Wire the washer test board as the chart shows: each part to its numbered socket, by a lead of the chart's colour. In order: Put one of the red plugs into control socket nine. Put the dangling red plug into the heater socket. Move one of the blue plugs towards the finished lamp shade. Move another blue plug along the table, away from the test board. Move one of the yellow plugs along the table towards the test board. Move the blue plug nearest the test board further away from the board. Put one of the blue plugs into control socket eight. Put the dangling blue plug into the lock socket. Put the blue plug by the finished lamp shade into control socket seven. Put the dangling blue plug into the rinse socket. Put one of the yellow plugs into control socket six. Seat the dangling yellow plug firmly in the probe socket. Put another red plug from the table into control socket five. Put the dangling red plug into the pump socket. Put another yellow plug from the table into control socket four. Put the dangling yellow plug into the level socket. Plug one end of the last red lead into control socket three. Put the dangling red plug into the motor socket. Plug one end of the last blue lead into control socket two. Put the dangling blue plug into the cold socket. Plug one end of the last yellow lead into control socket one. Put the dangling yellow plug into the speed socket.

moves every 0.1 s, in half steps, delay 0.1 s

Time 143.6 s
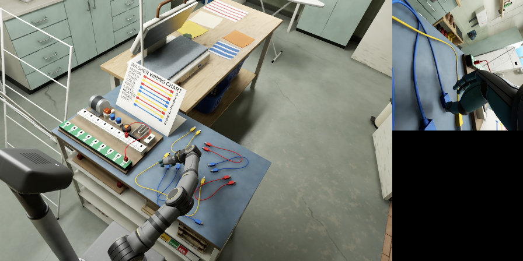C547 R499801463493593535401496490030t513518605i518560606m504560606e514738377

R500432498
R500448500
R500466500
R500478500
hold
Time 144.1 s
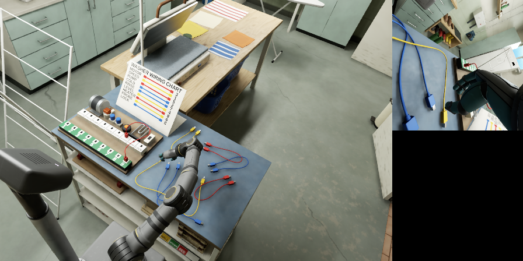C547 R499789463493593535401496490030t513518605i518560606m504560606e512733376

hold
hold
hold
R518504501496512497500
R534508505491526492500
R554512506488544487500
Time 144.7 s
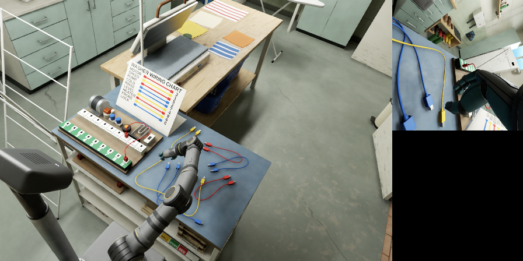C547 R499788463493594535400496491030t513518605i518560606m504560606e512733376

R562514504489554486500
R571516500492562486500
R576516495496566491500
R573516490503564496500
R566516486508560500500
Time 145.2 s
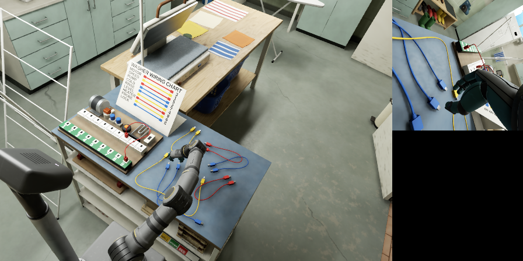C547 R512791463512596527404505527030t513518605i518560606m504560606e512728372

R552514486510550502500
R539510487509540504500
R526506491507528504500
R517504495506518501500
R509502498504508501500
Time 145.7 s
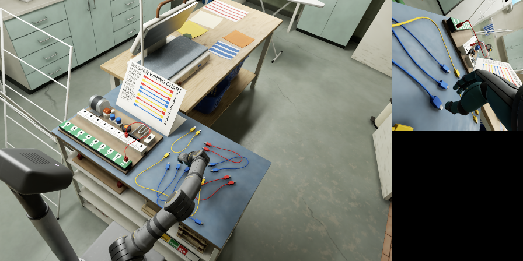C547 R523794461520594526419501558030t513518605i518560606m504560606e514724365

R504500499502504500500
hold
hold
hold
R504520501500494500500
R510540502500488500500
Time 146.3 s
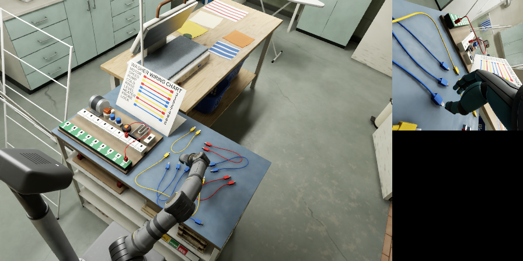C547 R524794460521594527421500561030t513518605i518560606m504560606e514723364

R512558502500484500500
R512562502500486500500
R506556501
R502546500
R500532500
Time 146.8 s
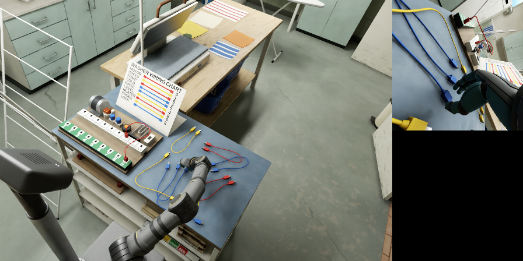C547 R525804461519594528416500555030t513518605i518560606m504560606e518730366

R500522500
R500514500
hold
hold
Ri500501500
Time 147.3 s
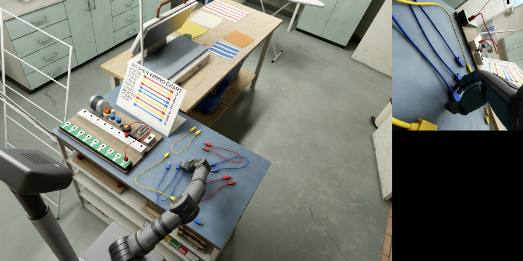C547 R525808461519594529416500554029t513518605i518560605m504560606e519732367

R502504500500500500500
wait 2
Rt499504500i500499501m500496500
Rt499506500i500496501m500494500
Ri500495500m500494500
Rt500505500i500493500m500494500
Rt500505500i500492500m500494500
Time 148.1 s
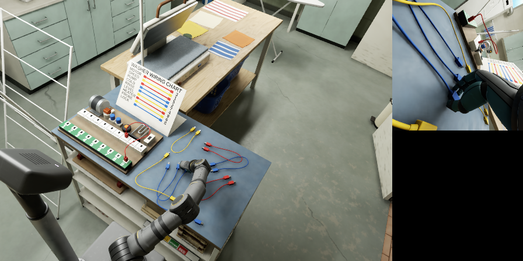C547 R525808461518594529416499554021t512523605i517558606m504555606e519733367

Rt500505500m500494500
Rt500500499i500491499m500499499
Ri500489499
Rt500503499i500494499m500497499
Rt501511498i500493497m500495499
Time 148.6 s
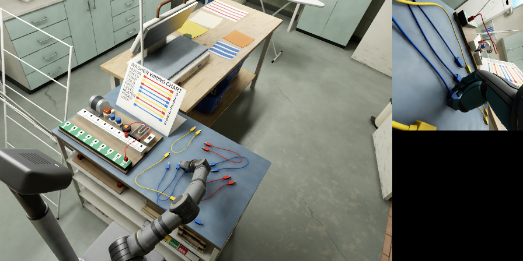C547 R525808461518594529416499554015t513524605i517552607m503552606e519733367

Rt502518495i500489495m500493498
Rt502521493i500486494m500492497
hold
hold
hold
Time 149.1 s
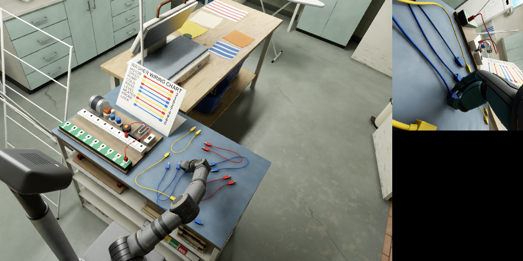C547 R525808461518594529416499554012t513526605i518551606m503550606e519733367

Re507506497
Re512512492
R502494498
R502476498
R498450498498500498500
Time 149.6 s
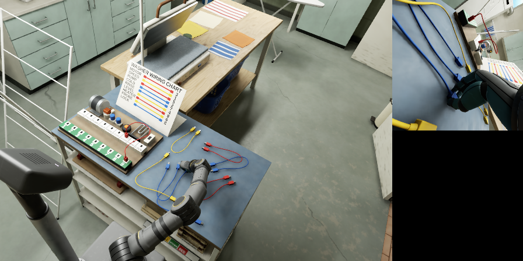C547 R525808461518594529416500555012t513526605i518551606m503550606e520734366

R492422498496500497500t501516495i499490497m501493497
R480396496493502493500t501514496i499491497m501494497
R471374494492504490500t501515495
R461354492491508486500t501516495
R455342489491512484500t501518494i499490496m500493497
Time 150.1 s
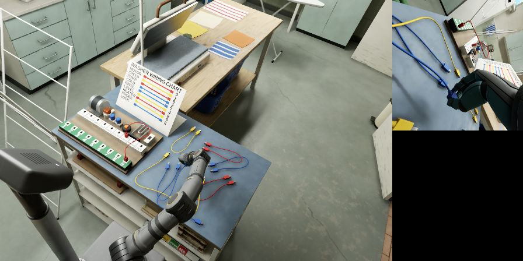C547 R522790460523594525417505555012t513526605i518551606m504550606e515725364

R454336487496516481500t502519494i499488496
R454334487500518482500t502520493m500492497
R454334485506522481500
R456334485510524482500m501492496
R458334486516526483500
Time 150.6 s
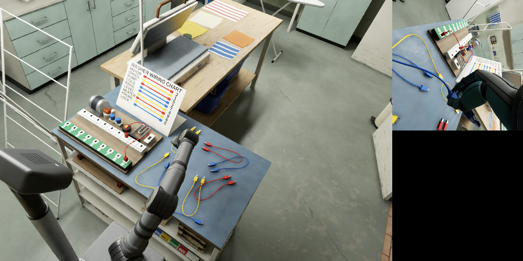C547 R514757458537590521426516565012t513526605i517551606m503550606e499709359

R460334484522528484500t501519493
R462334484527528487500t501514496i500491497m500494498
R465334483533528488500
R467332483538526491500t501515495m500494497
R471332484542524492500
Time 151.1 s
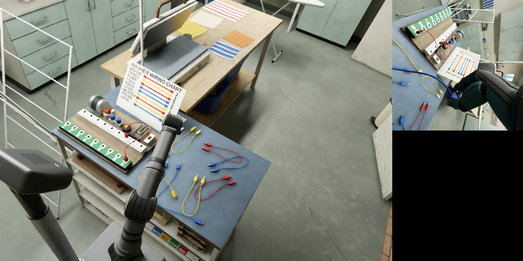C547 R506723455551582527441511580012t513526605i518551606m504550606e483700351

R472332484548522495500
R474334485552522496500
R477334483555518499500
R479334484557516499500t501516495
R483332482561512502500
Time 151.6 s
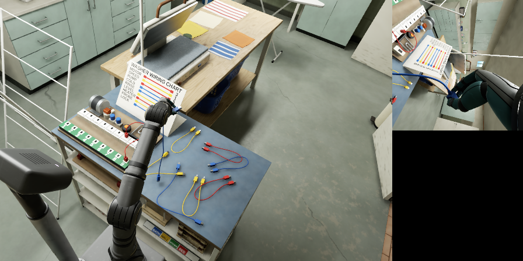C547 R500689452559568544454483587012t513526605i518551606m504550605e472698344

R485334483564508504500
R487334481568504505500t501518494i499490496m500493497
R489334482570502506500t502519494i499489496m500492497
R492336478572498508500t502520493i499488496
R494338478574494508500
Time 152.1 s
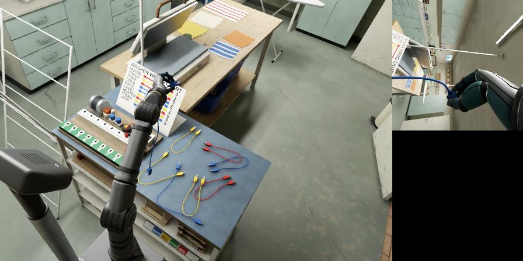C547 R497654449560544567459445573012t513526605i518551606m503550605e468697341

R497344475578490509500
R498348471579488511500
R496358467579484511500
R495368464578482509500
R499400473564484506500
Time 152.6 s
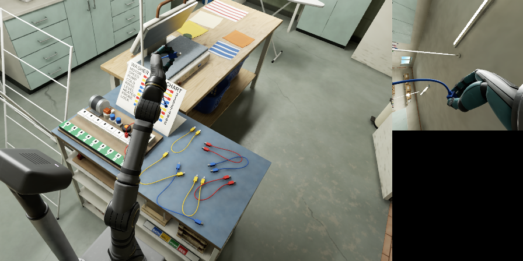C547 R495622444552507585461413531012t513526605i518551606m503550605e471697342

R504436480546490505500e530502512
R505462483530494504500e530502502
R505470483522496504500e528496491
R502472478522496504500t501514496i500492497m500493497e530500492
R500472478520496504500e531502496
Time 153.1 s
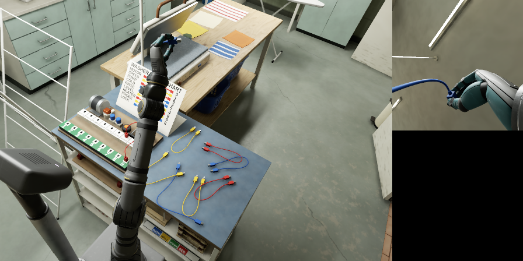C547 R494610440546485587462407504012t513526605i518551606m503550606e475698345

R499476484518496501500t501515495e530506502
R499478485518496501500e529506508
R500478488516496501500e529506510
R501478486520496504500e528508512
R497472475531496508500
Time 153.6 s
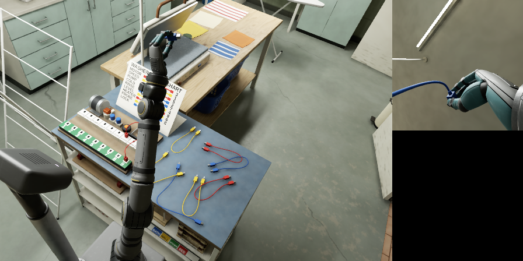C547 R494605436544475586464407491012t513526605i518551606m503550605e481699345

R493466462544496513500
R488468455548498516500
R490476459544500515500t501517495
R492488470530500512500t501518494i499490497m501492496
R495494483521500508500t502520493i499489496
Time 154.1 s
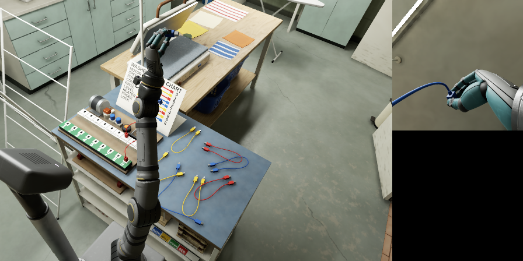C547 R492599429546456577472410465012t513526605i518551606m503550605e486700347

R500496490t501516495i499492497m501493496
R501498496506500503500t501515496m501493497
Rt501515495
Rt501516495i500493498
hold
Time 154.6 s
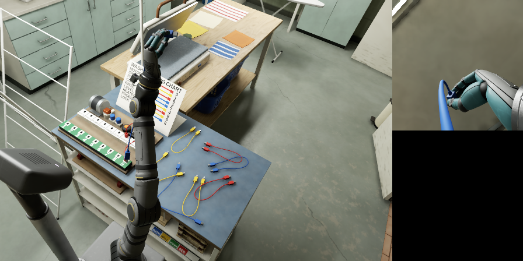C547 R491598427547452574475412459012t513525605i517550606m504550605e486700348

hold
hold
hold
R504500501
hold
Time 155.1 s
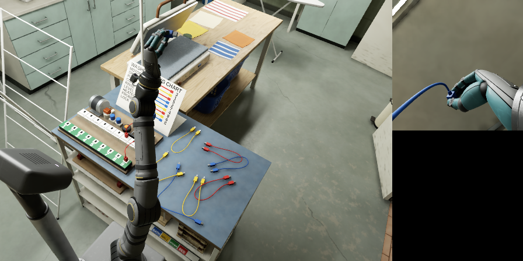C547 R491598427547452574475412459012t513526605i518551606m504550605e486700348

hold
R504500501
hold
hold
hold
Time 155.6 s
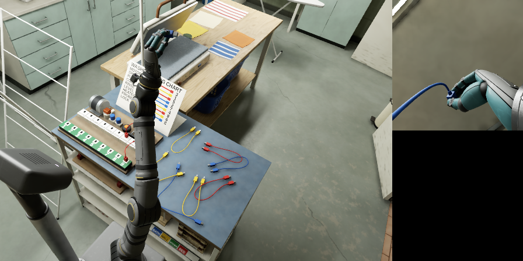C547 R491598427547452574475412459012t513526605i518551606m504550605e486700348

hold
hold
hold
hold
hold
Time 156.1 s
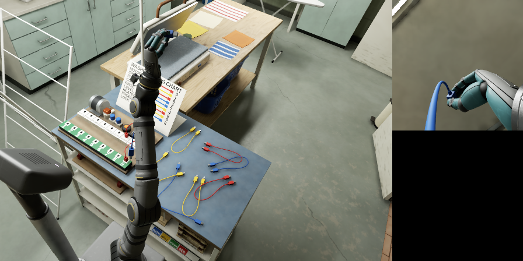C547 R491598427547452574475412459012t513526605i518551606m504550605e486700348

Rt502516495
hold
hold
hold
hold
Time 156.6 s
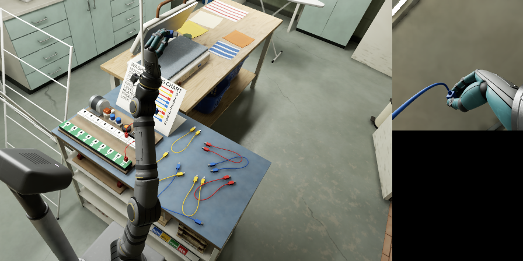C547 R491598427547452574475412459012t513526605i518551606m504550605e486700348

hold
hold
hold
hold
hold
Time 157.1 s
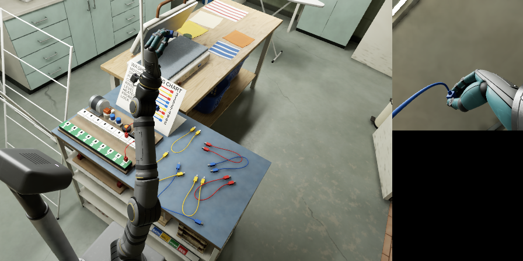C547 R491598427547452574475412459012t513526605i518551606m504550605e486700348

hold
hold
hold
hold
hold
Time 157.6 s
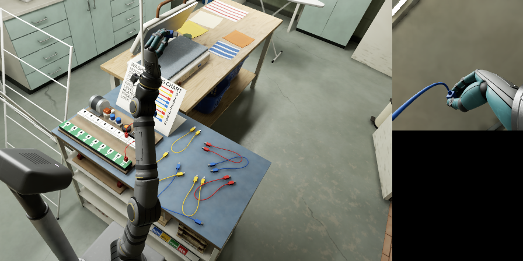C547 R491598427547452574475412459012t513526605i518551606m504550605e486700348

hold
hold
hold
hold
hold
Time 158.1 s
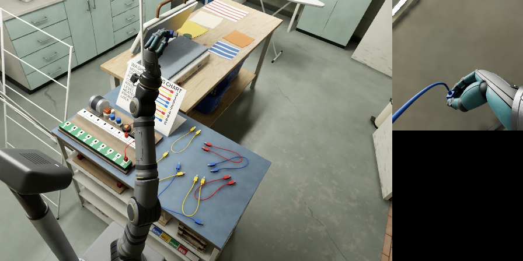C547 R491598427547452574475412459012t513526605i518551606m504550605e486700348

hold
hold
hold
hold
hold
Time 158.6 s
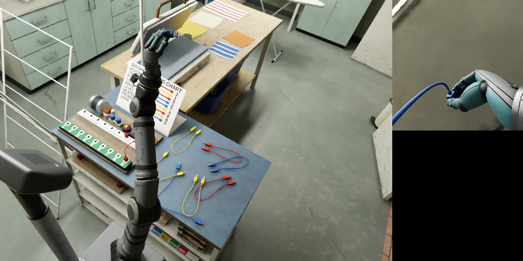C547 R491598427547452574475412459012t513526605i518551606m504550605e486700348

hold
hold
hold
hold
hold
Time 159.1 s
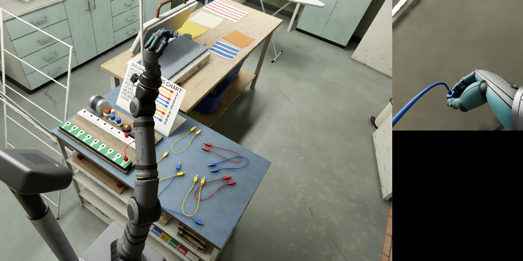C547 R491598427547452574475412459012t513526605i518551606m504550605e486700348

hold
hold
hold
hold
hold
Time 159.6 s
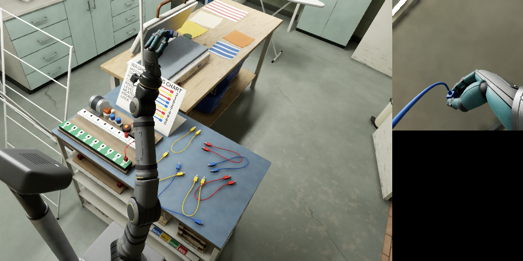C547 R491598427547452574475412459012t513526605i518551606m504550605e486700348

hold
hold
hold
hold
hold
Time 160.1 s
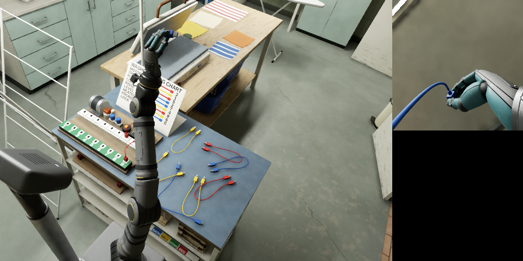C547 R491598427547452574475412459012t513526605i518551606m504550605e486700348

hold
hold
hold
hold
hold
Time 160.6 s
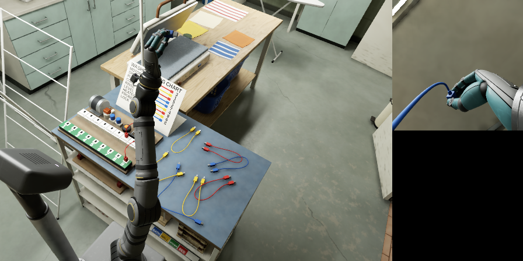C547 R491598427547452574475412459012t513526605i518551606m504550605e486700348

hold
hold
hold
hold
hold
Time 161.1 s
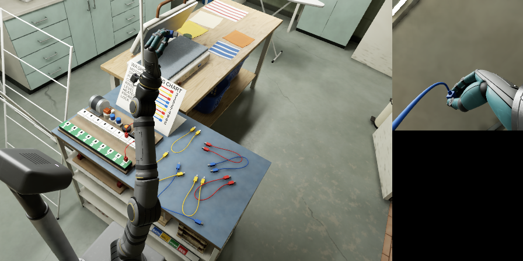C547 R491598427547452574475412459012t513526605i518551606m504550605e486700348

hold
Rt503516495m500492496
hold
hold
hold
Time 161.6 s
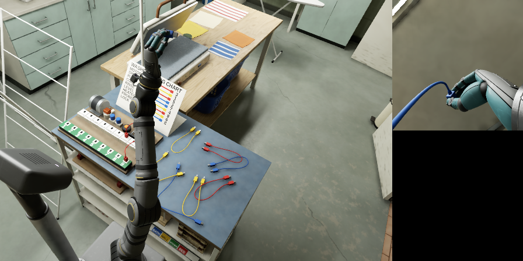C547 R491598427547452574475412459012t515525605i518551606m504549605e486700348

hold
hold
hold
Rt500517495
hold
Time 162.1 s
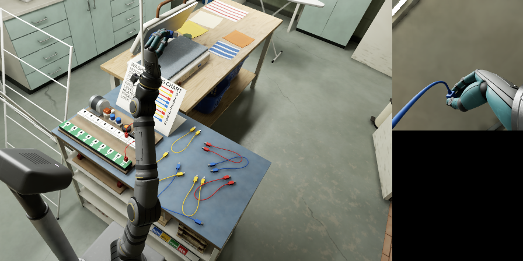C547 R491598427547452574475412459012t515525605i518551606m504549605e486700348

hold
hold
hold
hold
hold
hold
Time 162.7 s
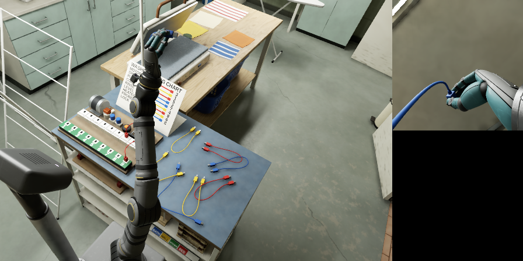C547 R491598427547452574475412459012t515526605i518551606m504549605e486700348

B500501500
B497507500
B491518500
Rt499516495m500493497 B485532500
B480543500
B476552500
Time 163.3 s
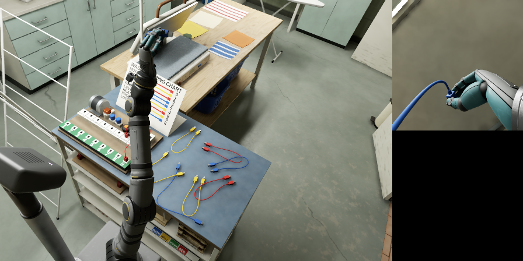C547 R486598428548452574475412459012t514526605i518551606m504549605e479700349

B473557500
B472560499
B473560499
B474556500
B477549500
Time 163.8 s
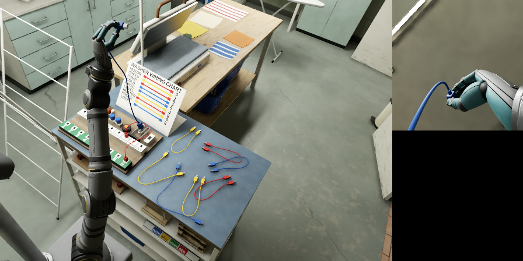C547 R453598432548452574475412459012t514526605i518551606m504549605e448700353

B482539500
B488527500
B493514500
hold
hold
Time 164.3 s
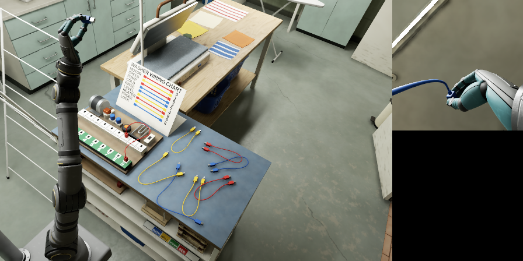C547 R433598434548452574475412459012t514526605i518551606m504549605e429700355

hold
hold
hold
hold
hold
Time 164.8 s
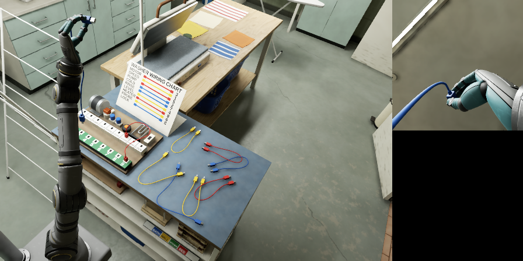C547 R434598434548452574475412459012t514526605i518551606m504549605e428700355

hold
hold
hold
hold
hold
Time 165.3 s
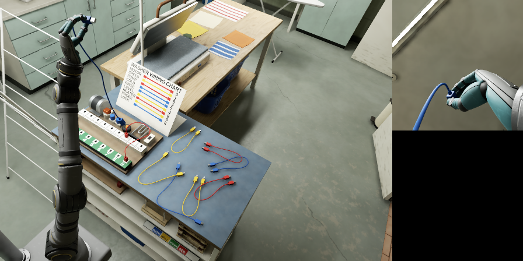C547 R434598434548452574475412459012t514526605i518551606m504549605e428700355

R502500502
R497504506
R489508514502498502500
R479514522501494504500
R471520533501492506500e487500516
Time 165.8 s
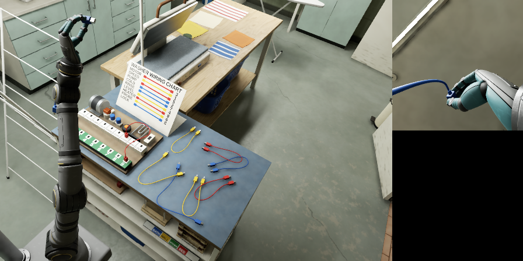C547 R434599435548452574475412459012t514526605i518551606m504549605e428700355

R463528542503490507500e482500519
R454534546502490509500e479502522
R445542552504488511500e480504529
R436550557503486515500e477506532
R425562561505482517500e475506536
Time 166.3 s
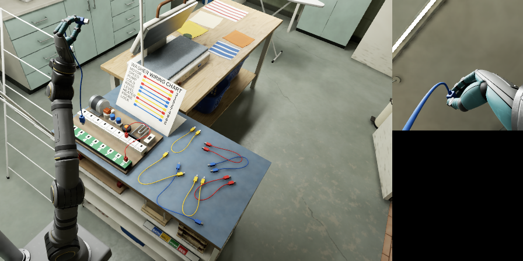C547 R425604443545453576482412456012t514526605i518551606m504549605e425701359

R415574559504480521500e465506532
R417580547505478525500e456502516
R436576526504480529500t499517494e450494494
R465560499504484529500t500519493i499491497m500492496e451486468
R498544479502488529500t500521493i499490497m500491496e455482448
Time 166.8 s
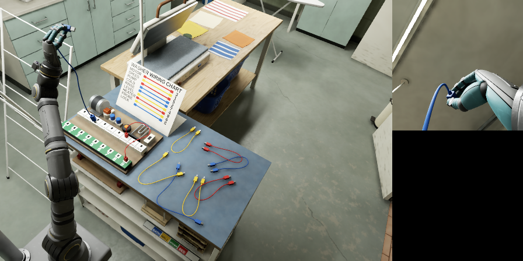C547 R409619454541457580502412452012t513526605i518551606m504550605e418701364

R527530465503492527500t501521492m500490495e464482436
R549522457501494525500e473484431
R566518452502498523500e483488431
R575518451502500521500i500489496e491492433
R580522455502504521500e499494443
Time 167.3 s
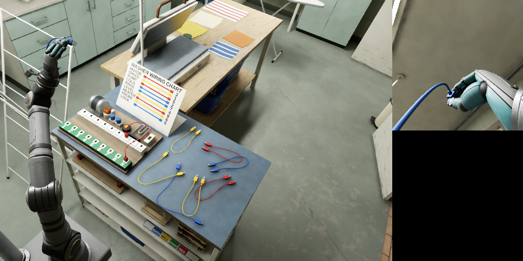C547 R412626448542462582520415451011t513526605i517551606m504550605e411698352

R581528461500506518500e508496451
R580532467500508518500e512498462
R572534475501508515500e512500470
R559530481502508513500e510500480
R545524488500508508500t502520493i499491497e509500487
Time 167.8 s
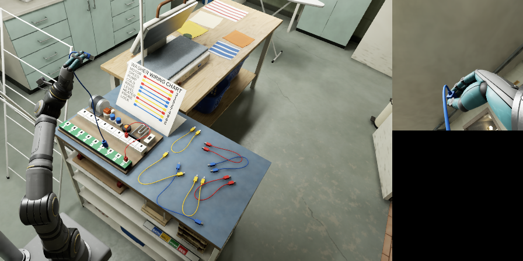C547 R427632440549467580529419449011t513526605i518550606m504550605e412697342

R528514493t501516495i499494498m500492496
R515506497
hold
R504500499500500502500i500493498
hold
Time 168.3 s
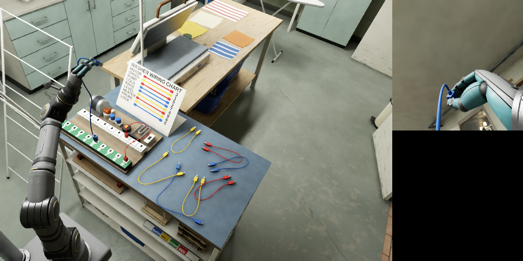C547 R433635438553468579530420448012t513526605i518551606m504550605e413697340

hold
hold
hold
hold
hold
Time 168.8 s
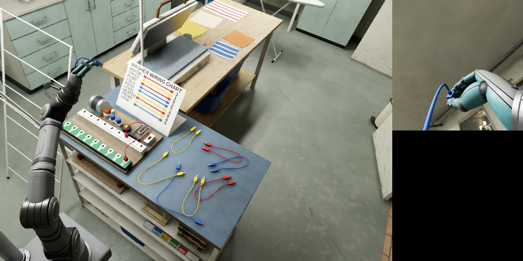C547 R433635438553469579530420448012t513526605i518551606m504550605e413697340

hold
hold
hold
hold
hold
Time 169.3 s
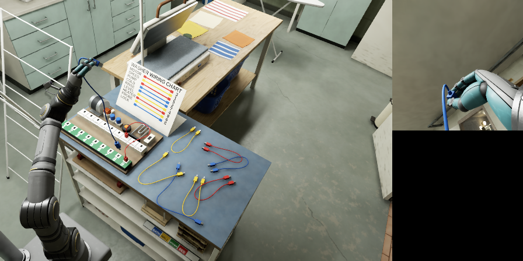C547 R433635438553469579530420448012t513526605i518551606m504550605e413697340

Rt502516494
hold
hold
R504532499502498513500
R504570499503494527500
